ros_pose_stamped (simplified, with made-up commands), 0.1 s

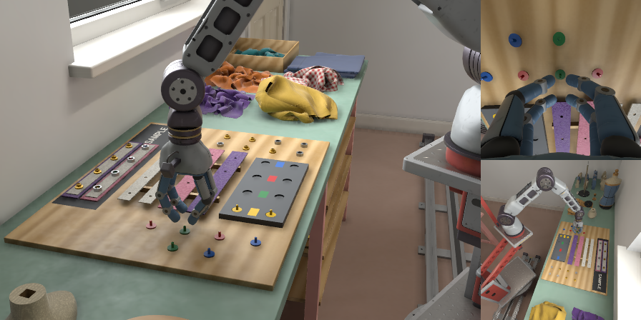R 718 -380 49, 0 -1 -100, 47 -88 1, 16, tips 18 -16 147, 18 16 147, -18 15 147, -18 -15 147. Base. Camera 1322 362 581, -65 -64 -41, -71 71 0
pose: {position: {x: 0.7176, y: -0.3797, z: 0.0489}, orientation: {x: 0.970, y: 0.244, z: 0.000, w: 0.003}}
gripper: {position: 0.0156}
thumb: {thumb_x: 0.0183, thumb_y: -0.0159, thumb_z: 0.1466}
index: {index_x: 0.0184, index_y: 0.0157, index_z: 0.1467}
middle: {middle_x: -0.0184, middle_y: 0.0154, middle_z: 0.1467}
ring: {ring_x: -0.0184, ring_y: -0.0153, ring_z: 0.1467}
base: {forward: 0.0000, left: 0.0000, turn_left: 0.000}

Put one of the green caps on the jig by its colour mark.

pose: {position: {x: 0.7163, y: -0.3798, z: 0.0347}, orientation: {x: 0.970, y: 0.244, z: 0.000, w: 0.003}}
gripper: {position: 0.0158}
thumb: {thumb_x: 0.0183, thumb_y: -0.0156, thumb_z: 0.1466}
index: {index_x: 0.0184, index_y: 0.0153, index_z: 0.1468}
middle: {middle_x: -0.0184, middle_y: 0.0155, middle_z: 0.1466}
ring: {ring_x: -0.0184, ring_y: -0.0154, ring_z: 0.1466}
base: {forward: -0.0001, left: 0.0000, turn_left: 0.000}
